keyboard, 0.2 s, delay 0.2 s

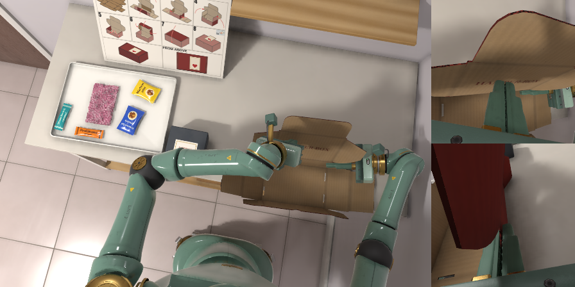R 348 1065 171, -93 35 7, 10 9 99, 2. L 202 925 203, 52 77 36, 84 -41 -34, 0. Base. Camera 1923, -1 98 22, 100 1 0

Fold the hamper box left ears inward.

R> x2 L> a11 r5 s27 k1 e5 j1 z5
